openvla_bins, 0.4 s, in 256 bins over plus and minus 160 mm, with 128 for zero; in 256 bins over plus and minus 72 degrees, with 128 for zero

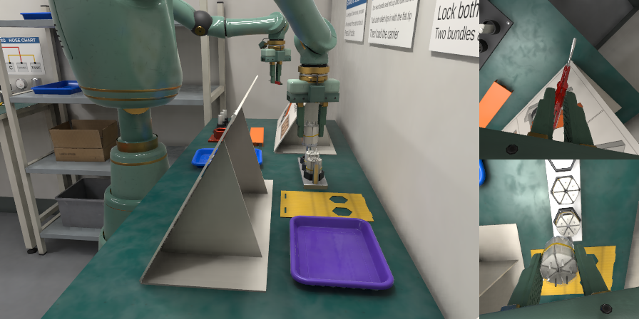R 168 -66 853, 1 94 34, 100 -3 5, 36. L 143 -318 1443, 1 94 33, 93 -13 36, 12. Base. Camera 360, -1 -94 -33

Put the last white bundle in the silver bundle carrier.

141 118 181 128 167 141 0 128 128 128 128 128 128 0 128 128 128
